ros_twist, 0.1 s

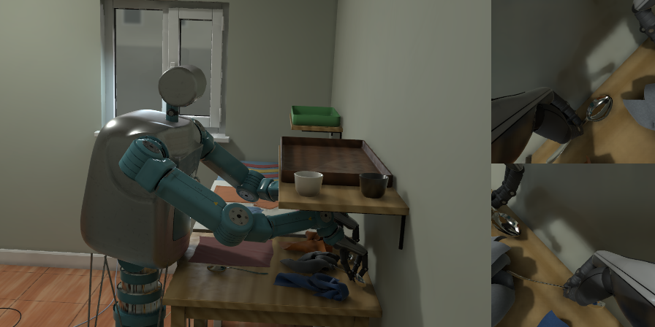R 684 -28 19, 7 2 -100, 97 21 7, 0, tips 15 41 124, 22 47 124, 4 49 124. L 658 200 25, 5 0 -100, -100 -6 -5, 0, tips 15 -39 124, 20 -54 125, 4 -53 125. Base. Camera 649 -1768 710, -17 96 -21, 98 18 4

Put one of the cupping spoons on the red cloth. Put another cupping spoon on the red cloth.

right_twist: {linear: {x: -0.001, y: -0.005, z: 0.031}, angular: {x: 0.01, y: -0.07, z: -0.20}}
right_gripper: {position: 0.000}
right_thumb: {thumb_x: 0.000, thumb_y: 0.000, thumb_z: 0.000}
right_index: {index_x: 0.000, index_y: 0.000, index_z: 0.000}
right_middle: {middle_x: 0.000, middle_y: 0.000, middle_z: 0.000}
left_twist: {linear: {x: 0.001, y: 0.001, z: 0.024}, angular: {x: 0.00, y: -0.02, z: 0.04}}
left_gripper: {position: 0.000}
left_thumb: {thumb_x: 0.000, thumb_y: 0.000, thumb_z: 0.000}
left_index: {index_x: 0.000, index_y: 0.000, index_z: 0.000}
left_middle: {middle_x: 0.002, middle_y: -0.013, middle_z: -0.002}
cmd_vel: {linear: {x: 0.000, y: 0.000}, angular: {z: 0.00}}
